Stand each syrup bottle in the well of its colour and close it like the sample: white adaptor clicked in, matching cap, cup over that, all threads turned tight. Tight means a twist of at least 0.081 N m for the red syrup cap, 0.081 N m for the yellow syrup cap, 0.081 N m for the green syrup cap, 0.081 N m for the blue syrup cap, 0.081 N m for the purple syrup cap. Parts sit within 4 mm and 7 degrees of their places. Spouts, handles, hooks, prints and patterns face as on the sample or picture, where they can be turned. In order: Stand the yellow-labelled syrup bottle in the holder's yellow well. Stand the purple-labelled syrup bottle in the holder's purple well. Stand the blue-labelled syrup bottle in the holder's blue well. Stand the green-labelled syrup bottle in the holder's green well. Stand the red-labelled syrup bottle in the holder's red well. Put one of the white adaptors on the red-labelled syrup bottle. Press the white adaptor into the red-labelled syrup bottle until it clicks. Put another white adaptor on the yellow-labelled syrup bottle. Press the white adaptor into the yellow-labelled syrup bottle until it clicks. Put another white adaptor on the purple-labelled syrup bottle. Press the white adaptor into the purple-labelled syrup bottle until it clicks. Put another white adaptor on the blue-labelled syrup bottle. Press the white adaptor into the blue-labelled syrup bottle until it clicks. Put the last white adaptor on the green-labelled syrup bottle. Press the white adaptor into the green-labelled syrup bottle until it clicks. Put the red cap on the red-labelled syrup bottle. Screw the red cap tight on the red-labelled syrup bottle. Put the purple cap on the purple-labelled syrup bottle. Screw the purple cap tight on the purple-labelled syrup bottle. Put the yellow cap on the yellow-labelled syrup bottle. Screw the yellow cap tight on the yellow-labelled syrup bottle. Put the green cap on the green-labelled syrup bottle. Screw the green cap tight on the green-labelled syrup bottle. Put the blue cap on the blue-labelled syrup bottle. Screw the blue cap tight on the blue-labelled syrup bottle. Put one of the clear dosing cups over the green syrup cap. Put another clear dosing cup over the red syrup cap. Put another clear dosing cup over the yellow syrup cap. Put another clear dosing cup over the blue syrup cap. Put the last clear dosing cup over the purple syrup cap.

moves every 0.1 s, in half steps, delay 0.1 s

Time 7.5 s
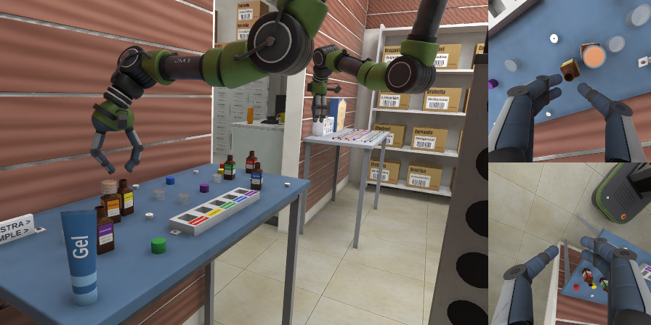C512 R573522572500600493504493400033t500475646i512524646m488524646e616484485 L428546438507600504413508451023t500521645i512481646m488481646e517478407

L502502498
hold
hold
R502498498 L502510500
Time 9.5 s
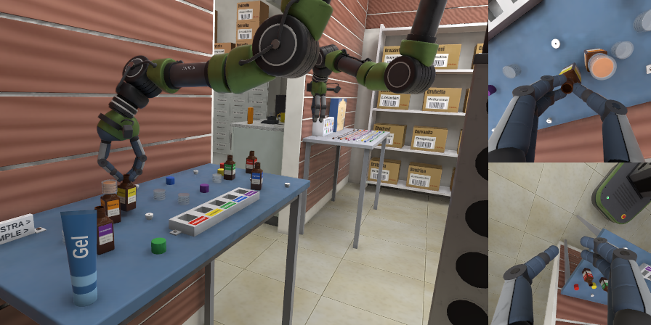C512 R573522572500600493504493400033t500475646i512524646m488524646e616484485 L432550438507600504413508451007t500512644i512487646m488489645e519479406

L613472491t500480490i500520491m500516493
L623474489t500478489i500521490m500518492
L625478490i500522490
L623482489i500521490m500517492
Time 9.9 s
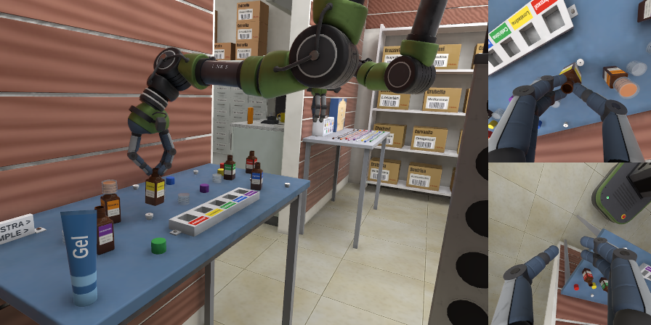C512 R573522572500600493504493400033t500475646i512524646m488524646e616484485 L451545436506600504413508451007t500512644i512487646m488490646e535484399

L617484489t500479489
L603490490
L585498492t500480490i500520491m500516493
L561508495
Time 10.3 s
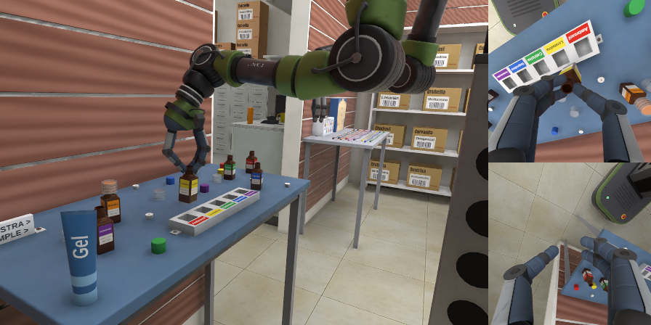C512 R573522572500600493504493400033t500475646i512524646m488524646e616484485 L471543435506600504413507451007t500512644i512487646m488490646e550485390

L536512497
L518510497t500481491m500515493
hold
Li500519491
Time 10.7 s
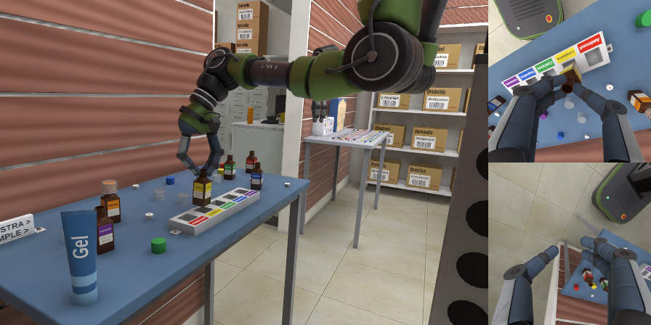C512 R573522572500600493504493400033t500475646i512524646m488524646e616484485 L477545435507600504413508451007t500512644i512487646m488489646e555485386

hold
hold
L500500498500504496500
L498502498502508494500
L498506498504512494500
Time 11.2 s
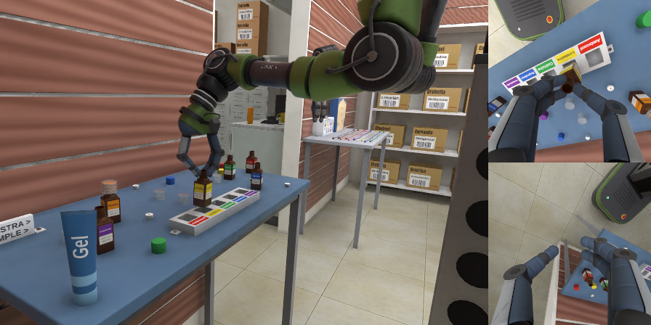C512 R573522572500600493504493400033t500475646i512524646m488524646e616484485 L477545434508600504413509452007t500512644i512487646m488489646e555485386

L498510498504512494500
L500518498
L500524498
L502530498
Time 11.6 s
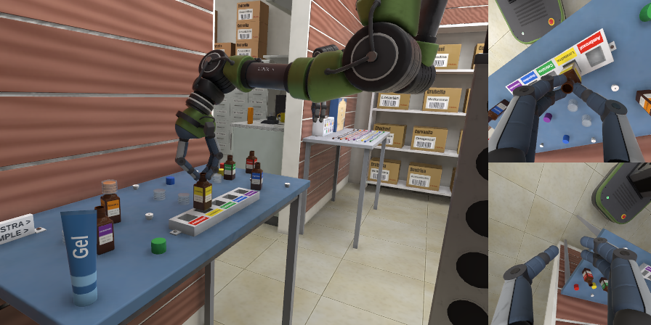C512 R573522572500600493504493400033t500475646i512524646m488524646e616484485 L477547434511599506410513458007t500512644i512487646m488489646e555485386

L502530498
L502522498
L500514498
hold
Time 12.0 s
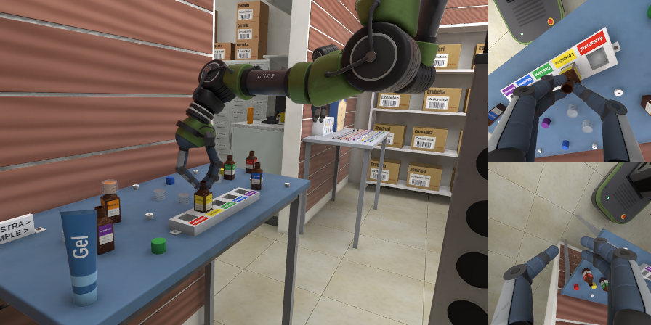C512 R573522572500600493504493400033t500475646i512524646m488524646e616484485 L477552434511599506410513458007t500512644i512487646m488489646e555485387

hold
Lt500482492i500520491
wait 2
Lt500491496i500510496m500508497
L502498498t500499500i500500501m500500501
Lt500501500i500498500m500498500
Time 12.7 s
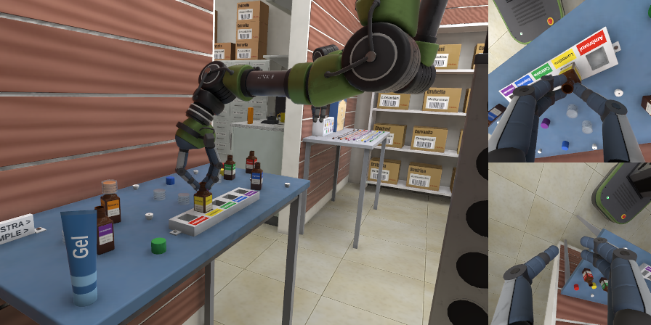C512 R573522572500600493504493400033t500475646i512524646m488524646e616484485 L477553434511599506410513458008t500513644i512487646m488489646e555485387

L500494498t500502500i500497500m500497500
L498482496t500503499i500497499m500497499
L494468494t500503499i500497499m500497499
L482460479500500502500t500503500
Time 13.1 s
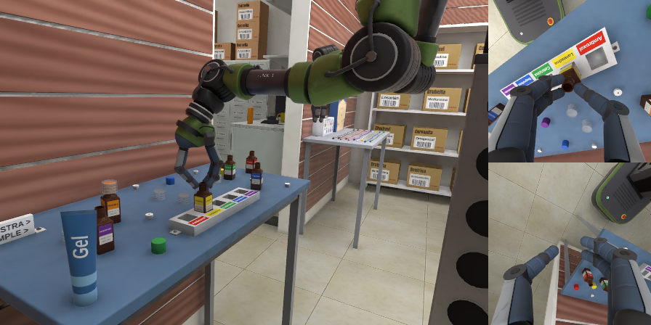C512 R573522572500600493504493400033t500475646i512524646m488524646e616484485 L477552434511599506410513458013t500515644i512484647m488486646e555485387

L463460461498500502500t500501500
L441468437t500502501i500499501m500497501
L424478422498498502500t500502501i500499501m500497501
L413488411t500503502m500497501
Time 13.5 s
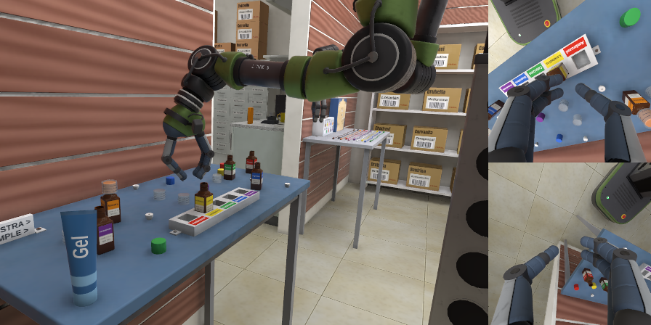C512 R573522572500600493504493400033t500475646i512524646m488524646e616484485 L470545427511599505410512458018t500518644i512481646m488483646e554485388

L409492407t500502501i500499500
L409494405498500504500
L409496405t500501500m500499500
L411498407
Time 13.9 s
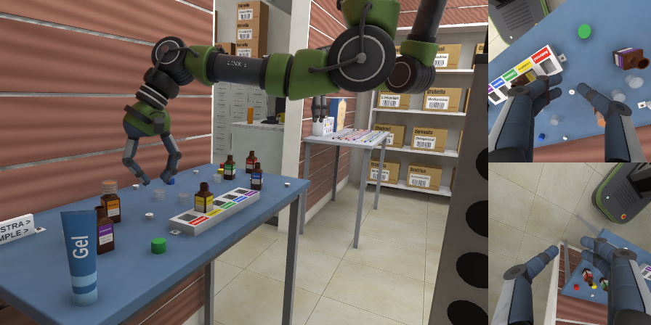C512 R573522572500600493504493400033t500475646i512524646m488524646e616484485 L456544413510599505410511457022t500520645i512481647m488481646e548485391

L414500413498500504500
L426504424498498504500
L439508437
L459514457
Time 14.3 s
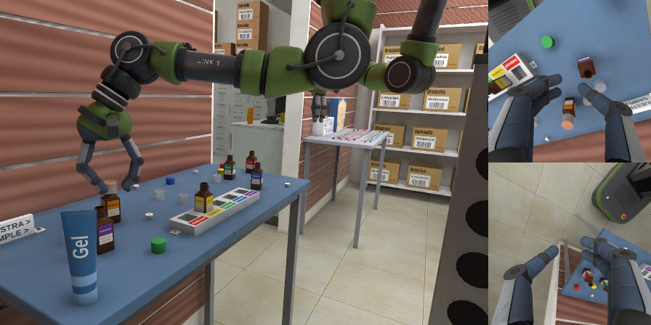C512 R573522572500600493504493400033t500475646i512524646m488524646e616484485 L439544397508600504410509457023t500521645i512480647m488481646e537484393

L478518474
L491514487500500502500
hold
hold
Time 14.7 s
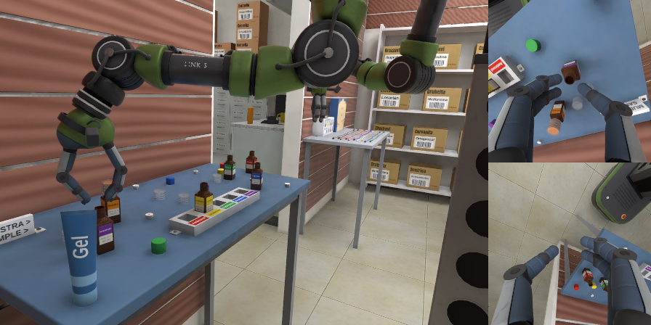C512 R573522572500600493504493400033t500475646i512524646m488524646e616484485 L435547392508600504410509456023t500521645i512480647m488481646e532484392

hold
L504512498
L504524498
L504532498
L502530498t500496500i500504500m500504500
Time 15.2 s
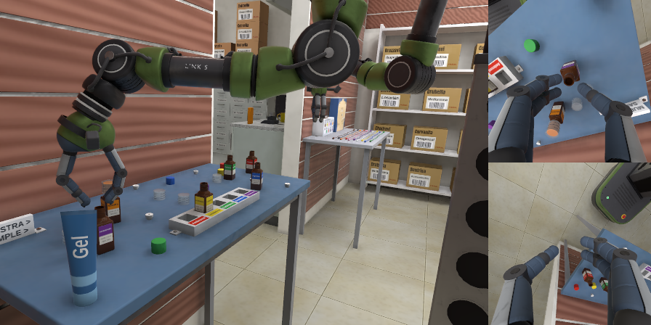C512 R573522572500600493504493400033t500475646i512524646m488524646e616484485 L435549392508600504411509456023t500521645i512480647m488481646e532484392

L502522498t500495500i500505500m500505500
L500512498t500495500i500505500
Lt500495500i500505500m500505500
L502500500t500497499i500503499m500502499
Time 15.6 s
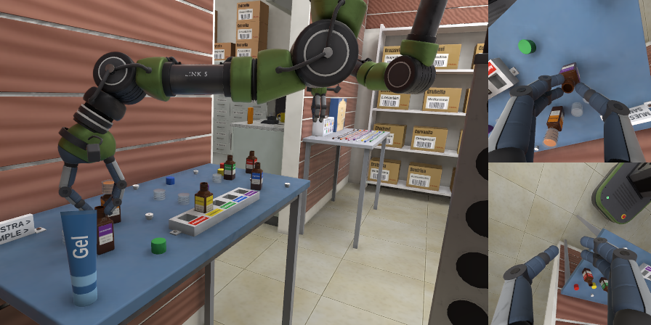C512 R573522572500600493504493400033t500475646i512524646m488524646e616484485 L435553392508600504410508456015t500517645i512484647m488484647e532484392

L502500500t500488494i500510496m500509496
Lt500484492i500513495m500512495
Li500512495
L502494500t500482491i500515493m500515494
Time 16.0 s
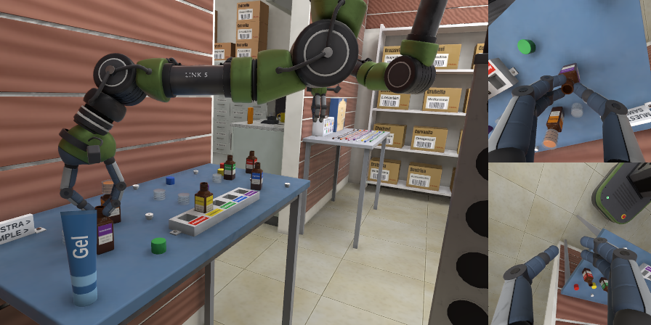C512 R573522572500600493504493400033t500475646i512524646m488524646e616484485 L435554392508600504410508456009t500513644i512487646m488487646e532484392

L502480500i500515493
L504458500m500515494
L508428507500498500500i500516494
L517404515500496500500
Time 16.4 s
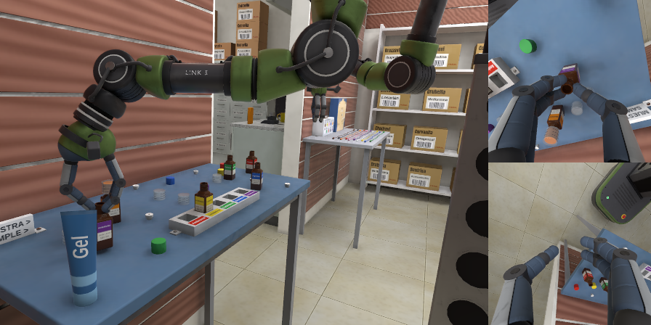C512 R573522572500600493504493400033t500475646i512524646m488524646e616484485 L435551392507600504411508456007t500512643i512487646m488488645e532484392

L530396532500496500500t500480490i500518492m500517492
L544404552500496500500t500477488i500520490m500519491
L561426573500494500500t500475486i500522489m500521490
L575450590
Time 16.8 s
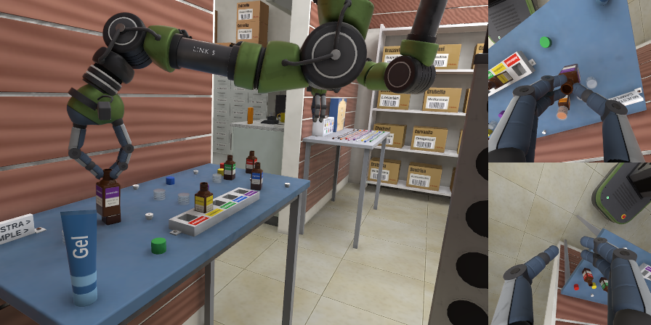C512 R573522572500600493504493400033t500475646i512524646m488524646e616484485 L439535397507600504411508454006t500511643i512488646m488488645e536484393

L585472601500494498500
L588486605
L588494607500494498500
L588496609
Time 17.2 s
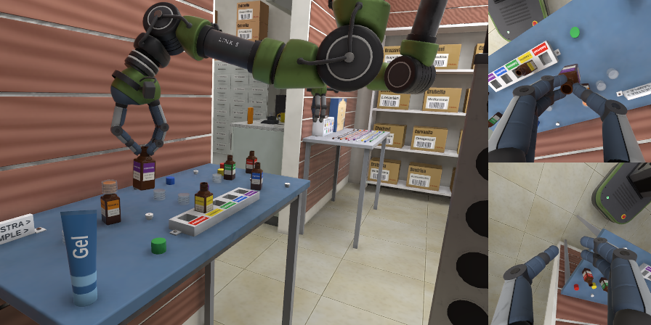C512 R573522572500600493504493400033t500475646i512524646m488524646e616484485 L452528414507600503413508451006t500511643i512488646m488489645e545485393

L588496609502494498500t500477487
L588496609
L590496609502494498500
L590496609
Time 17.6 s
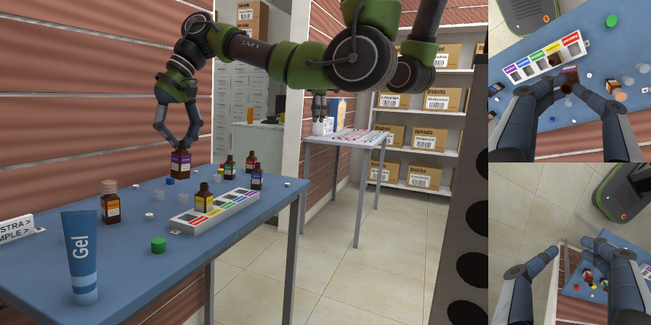C512 R573522572500600493504493400033t500475646i512524646m488524646e616484485 L467528433507600504415508449006t500511643i512488646m488489645e549485391

L588496609500494500500
L588496609
L588502607502494498500
L586512605502496498500
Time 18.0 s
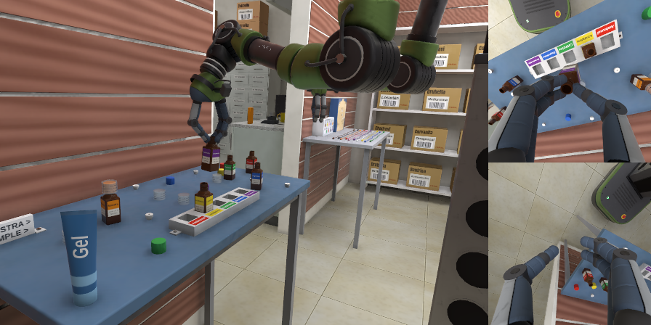C512 R573522572500600493504493400033t500475646i512524646m488524646e616484485 L482527451506600504416507446006t500511643i512488646m488489645e548485393

L575532594502494498500
L564554579
L544570556500494498500
L529576534
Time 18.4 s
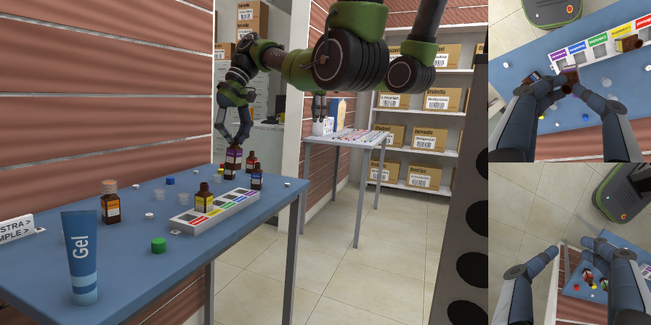C512 R573522572500600493504493400033t500475646i512524646m488524646e616484485 L496532468506600504418507443006t500511643i512488646m488489645e545485399

L515566515502496498500
L508548505
L502526500502498500500
hold
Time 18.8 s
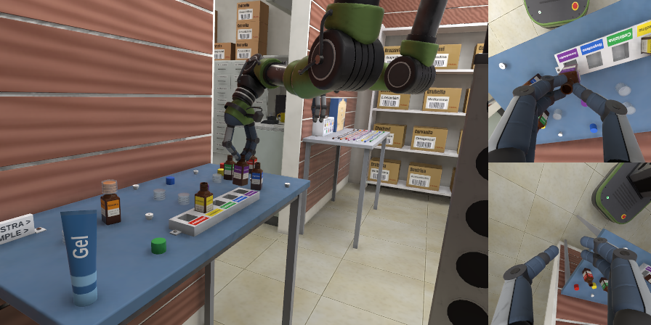C512 R573522572500600493504493400033t500475646i512524646m488524646e616484485 L500543473507600504419508442006t500511643i512488646m488489645e545485401

L500502498
hold
Lt500477488i500523488
hold
hold
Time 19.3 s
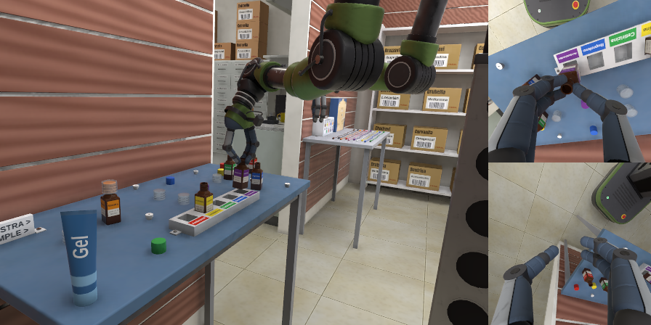C512 R573522572500600493504493400033t500475646i512524646m488524646e616484485 L500545473506600505420508441006t500511643i512488646m488489645e545485401

hold
L498498498
hold
hold
